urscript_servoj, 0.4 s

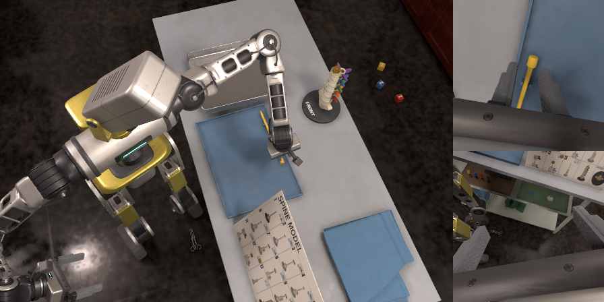R joints -23 55 47 127 -61 93 -74, 283 -287 317, 18 78 -60, 95 3 32, 110. L joints 34 93 -68 117 -116 62 16, 293 461 92, 5 18 -98, -31 -93 -19, 29. Torso joints 471. Base. Camera 646 -107 1477, -33 27 -91, 62 79 1
servoj([-0.3985, 0.9553, 0.8135, 2.2103, -1.0621, 1.6302, -1.2946]) # right
rq_move(0) # right
servoj([0.5979, 1.6305, -1.1833, 2.0401, -2.0251, 1.0797, 0.2742]) # left
rq_move(187) # left
set_torso([0.471])
set_base([0.000, 0.000, 0.0000])

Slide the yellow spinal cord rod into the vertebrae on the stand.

servoj([0.5360, 1.5731, -1.2368, 1.9755, -2.1221, 0.9785, 0.3002]) # left
set_base([0.000, 0.000, 0.0004])
